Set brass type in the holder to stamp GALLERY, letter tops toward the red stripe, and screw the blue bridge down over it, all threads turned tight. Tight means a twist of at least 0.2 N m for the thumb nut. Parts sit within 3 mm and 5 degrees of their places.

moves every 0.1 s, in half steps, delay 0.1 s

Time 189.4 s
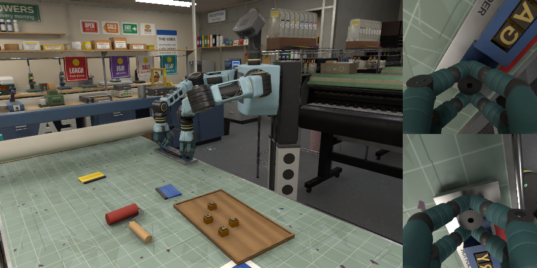C515 R441623637500600500594500533000t518495630i519505630m481506630r481496629e492539688 L479622590500600500539500592000t519502629i519496630m481497629r481504630e498542521

R501498503500634500500e500494496 L502498501500632500500e495484504
R501498503500636500500 L502498501500634500500
R501498503500636500500 L502498501498634499500
R501498503500636500500e498496495 L502498501498636499500
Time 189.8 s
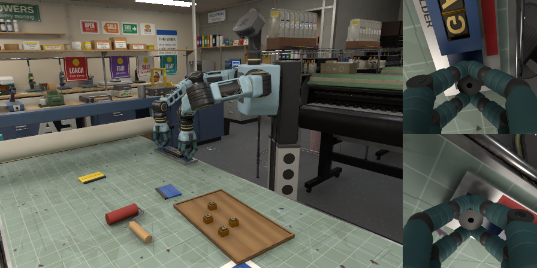C515 R441623638500600500590500456000t519497629i519504629m481506630r481496629e491538687 L479622590500600500592500538000t519502629i519495630m481497629r481504630e498539521

R502496501500636500500 L502498501500636500500
R500496500500636500500 L502498501500636500500e495486509
R500496500500636500500 L502498501500634500500t499484490
R500496500500636500500e498494492 L502498501500634500500
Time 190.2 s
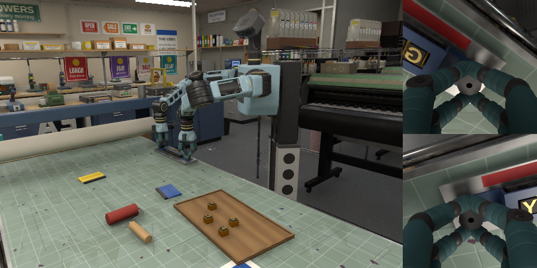C515 R441623638500600500530500405000t519497629i519504630m481506630r481496629e491537687 L479622590500600500592500460000t519502629i519494631m481497629r481504630e497538522

R500498500500636500500 L502498501498634499500
R499496502500636500500m500473482 L502498501498636499500e494486511
R499496502499634502500e497492494 L502498501500636500500
R499496502499634502500 L502498501500636500500
